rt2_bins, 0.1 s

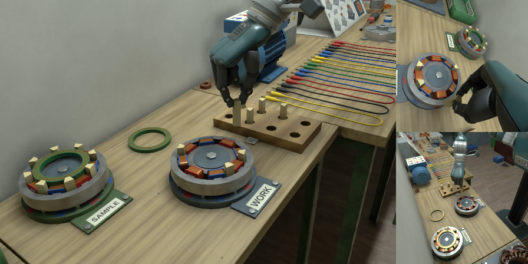R 492 -75 134, 1 0 -100, 59 81 1, 2, tips 15 34 124, 16 56 125, 7 45 63, -10 41 57, -22 42 51. Base. Camera 180 420 418, 54 -66 -51, -79 -60 -6

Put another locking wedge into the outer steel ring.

0 125 131 124 127 128 137 255 128 128 128 128 128 128 128 128 128 128 128 128 128 128 128 128 128 128
